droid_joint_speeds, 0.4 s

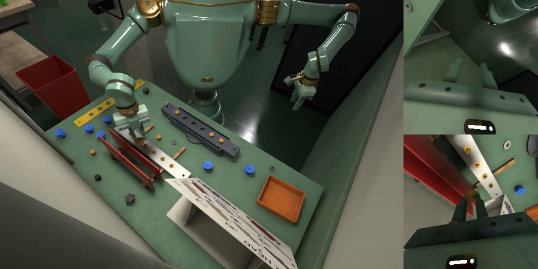R joints 57 45 -45 100 102 -118 54, 522 -271 1036, 23 9 -97, -42 91 -2, 20. L joints 115 83 -121 126 -123 96 -80, 341 374 1030, 0 0 -100, -100 8 0, 42. Torso joints 398. Base. Camera 953 -67 1657, -58 3 -81, 3 100 2

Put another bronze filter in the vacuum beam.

[0.14, -0.17, -0.42, 0.51, 0.01, -0.14, 1.02, 0.99, 0.00, 0.00, 0.00, 0.00, 0.00, 0.00, 0.00, 0.61, 0.000, 0.000, 0.000, 0.000]
